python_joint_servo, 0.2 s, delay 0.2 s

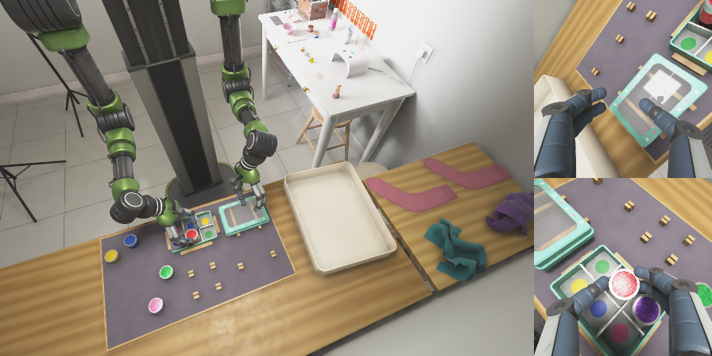R joints 6 -7 100 46 -99 29, 479 -128 868, 51 34 -79, 69 -71 15, 35, tips 0 -27 145, 12 23 145, -12 28 147. L joints -9 -5 111 28 -104 36, 492 91 922, 55 -17 -82, -77 -50 -41, 45, tips 0 31 146, 12 -30 146, -12 -31 146. Torso joints 711. Base. Camera 894 -72 1751, -48 27 -84, 45 89 3
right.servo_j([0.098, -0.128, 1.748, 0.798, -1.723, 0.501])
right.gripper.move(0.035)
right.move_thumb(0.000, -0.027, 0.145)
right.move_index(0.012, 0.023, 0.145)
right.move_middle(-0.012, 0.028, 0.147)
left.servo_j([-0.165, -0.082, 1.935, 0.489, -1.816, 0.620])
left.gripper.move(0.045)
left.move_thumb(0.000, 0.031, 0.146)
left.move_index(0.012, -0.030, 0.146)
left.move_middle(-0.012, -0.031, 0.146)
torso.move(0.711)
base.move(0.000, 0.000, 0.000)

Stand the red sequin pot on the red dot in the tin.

right.servo_j([0.095, -0.127, 1.692, 0.789, -1.682, 0.462])
right.gripper.move(0.020)
right.move_thumb(0.000, -0.023, 0.144)
right.move_index(0.012, 0.024, 0.146)
right.move_middle(-0.012, 0.022, 0.145)
left.move_middle(-0.012, -0.030, 0.146)
